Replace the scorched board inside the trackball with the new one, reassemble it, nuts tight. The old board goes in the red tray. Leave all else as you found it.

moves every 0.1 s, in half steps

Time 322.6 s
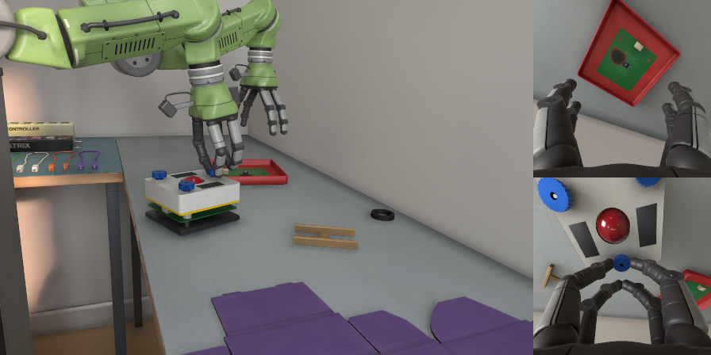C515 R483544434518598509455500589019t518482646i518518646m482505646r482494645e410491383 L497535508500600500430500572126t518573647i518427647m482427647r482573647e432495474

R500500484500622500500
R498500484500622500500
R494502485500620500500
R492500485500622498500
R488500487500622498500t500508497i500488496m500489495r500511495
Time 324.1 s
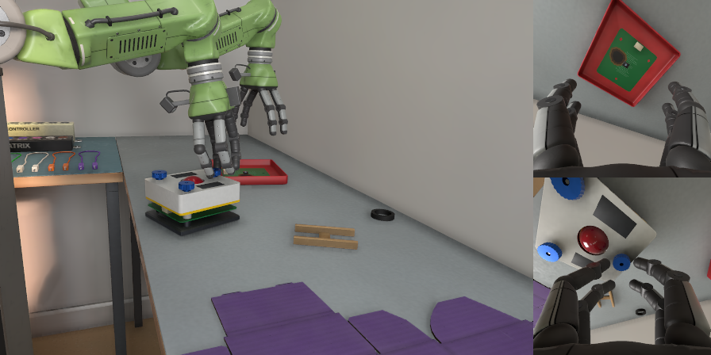C515 R484543432521598499505500600031t518477646i518524646m482519646r482480646e410491385 L497535508500600500430500572126t518573647i518427647m482427647r482573647e432495474

R495500511500380500500
R491498511502380500500
R489498509500380500500
R487498508500378500500
R485500506500378500500
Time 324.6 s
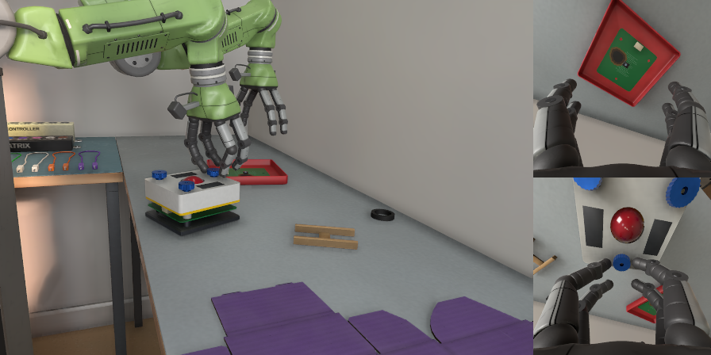C515 R481544436510598518413500549028t518478646i518522646m482522647r482478647e411490383 L497535508500600500430500572126t518573647i518427647m482427647r482573647e432495474

R484498504502380500500
R484498500500380500500
R485498496500378500500
R483500492500378500500
R487498490502380500500t500501500i500499500m500498500r500502500
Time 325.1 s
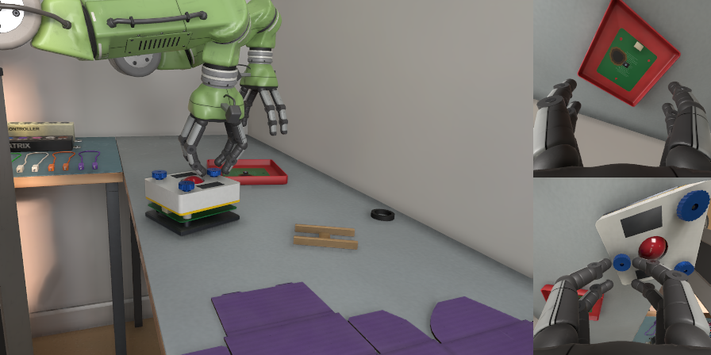C515 R477544436488598517417500444028t518478646i518522646m482522647r482478647e418485386 L497535508500600500430500572126t518573647i518427647m482427647r482573647e432495474

R488498487500378500500t500504500i500495500m500494500r500505500
R492498485500378500500r500505500
R494498485500378500500t500504500i500495500m500494500r500505500
R496498484502380500500t500499500i500501500m500494500r500505500
R500498486502380500500i500501500m500494500r500505500
